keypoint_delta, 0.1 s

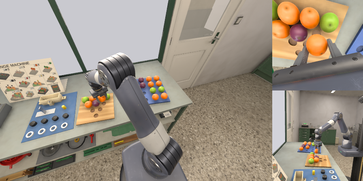R -257 616 459, 0 100 0, 76 0 65, 53. Base. Camera 703, 0 75 66, 100 0 0

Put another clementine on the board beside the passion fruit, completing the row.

R500526499503500503496500497 B500500500
